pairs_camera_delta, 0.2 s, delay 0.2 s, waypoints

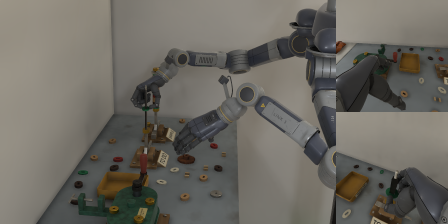R -84 -8 1700, -4 98 -17, -100 -3 6, 13, tips 18 26 108, 18 64 108, 6 44 66, -10 42 59, -22 41 54. L 78 91 1396, -20 65 73, 92 -12 36, 96, tips 15 12 123, 21 -106 124, 4 -106 125, -13 -107 122, -28 -104 102. Base. Camera 782, 1 -94 -34

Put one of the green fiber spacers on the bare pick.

R: position x=+0 y=+35 z=+12 rotation rx=-0.5 ry=+1.4 rz=+0.9 grip=-13 thumb thumb_x=+0 thumb_y=+2 thumb_z=-2 index index_x=+1 index_y=-5 index_z=-2 middle middle_x=+0 middle_y=+0 middle_z=+0 ring ring_x=+0 ring_y=+0 ring_z=-1 little little_x=+0 little_y=+0 little_z=+0 | L: position x=+0 y=+0 z=+0 middle middle_x=+0 middle_y=+0 middle_z=+0 | base forward=+1 left=+0 turn_left=+0.0
